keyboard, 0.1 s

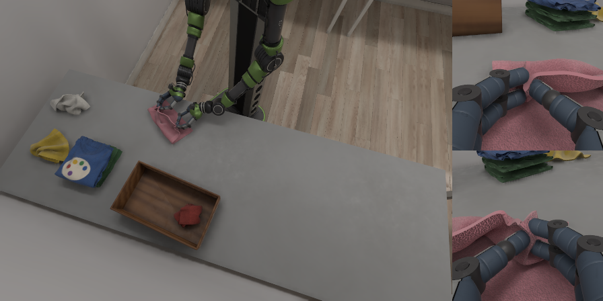R -352 1012 619, -76 21 -62, -63 0 78, 0, tips 0 -6 145, 12 9 147, -12 9 146. L -246 1012 510, -76 21 -62, -63 0 78, 0, tips 0 9 146, 12 -7 147, -12 -8 147. Base. Camera 1835, 1 94 34, 100 -1 0

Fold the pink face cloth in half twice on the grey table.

R> f1
